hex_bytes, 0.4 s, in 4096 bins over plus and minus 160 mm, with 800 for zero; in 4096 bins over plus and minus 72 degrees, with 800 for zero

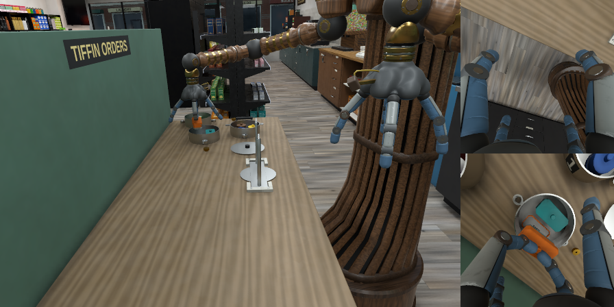R -192 426 1525, 1 100 -1, 8 -1 -100, 7, tips 0 -12 162, 124 0 174, 0 14 162, -130 0 168. L 344 259 666, 0 100 0, -91 0 41, 195, tips 0 110 179, 110 0 179, 0 -110 179, -110 0 179. Base. Camera 537, -2 38 93, 100 5 0

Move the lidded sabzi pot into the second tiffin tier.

7FB7E3802800800800FFF800800800800800800800800800800800800800800800800800800000800800800800800800800800800800800800800800800
